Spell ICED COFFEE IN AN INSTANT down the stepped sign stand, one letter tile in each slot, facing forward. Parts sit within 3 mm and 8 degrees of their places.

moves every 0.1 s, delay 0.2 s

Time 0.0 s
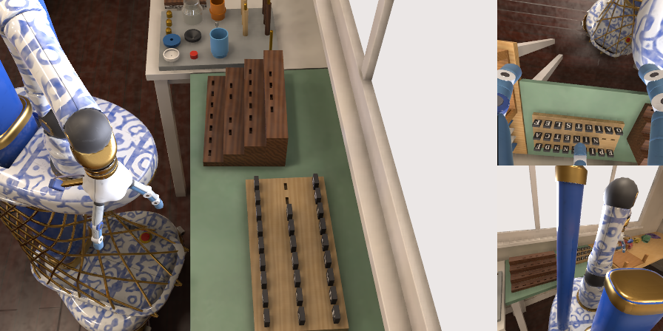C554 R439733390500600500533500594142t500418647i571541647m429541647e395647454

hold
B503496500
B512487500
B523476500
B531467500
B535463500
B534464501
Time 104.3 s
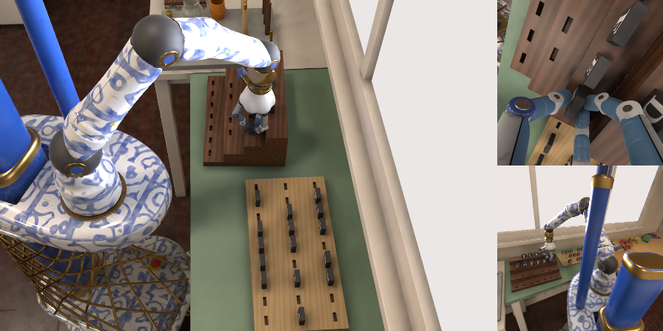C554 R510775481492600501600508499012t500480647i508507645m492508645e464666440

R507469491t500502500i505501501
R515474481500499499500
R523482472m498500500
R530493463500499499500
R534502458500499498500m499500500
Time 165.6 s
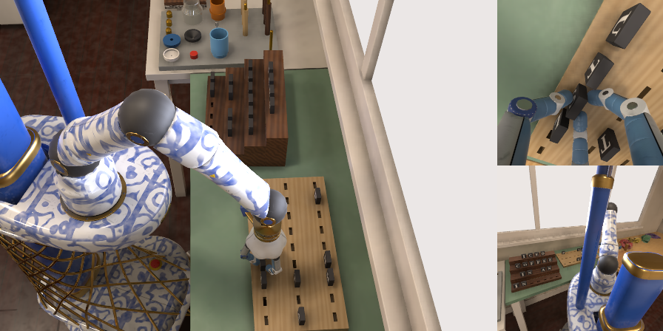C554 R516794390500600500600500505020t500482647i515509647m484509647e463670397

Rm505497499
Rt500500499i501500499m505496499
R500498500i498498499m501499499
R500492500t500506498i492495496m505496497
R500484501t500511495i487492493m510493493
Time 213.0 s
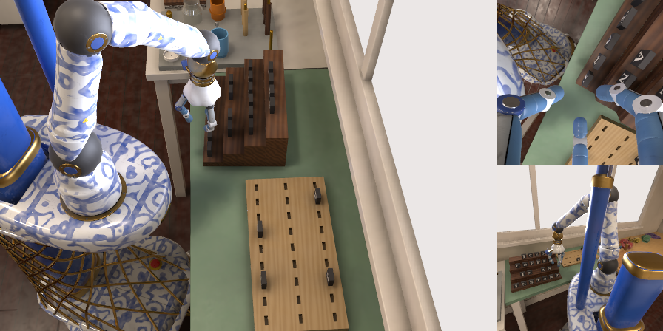C554 R476763476493600502600507501045t500469647i527515647m474515647e435650431

hold
hold
hold
hold
hold
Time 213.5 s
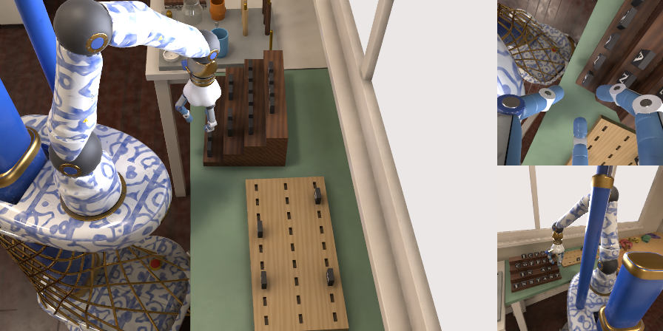C554 R476763476493600502600507501045t500469647i527515647m474515647e435650431

done
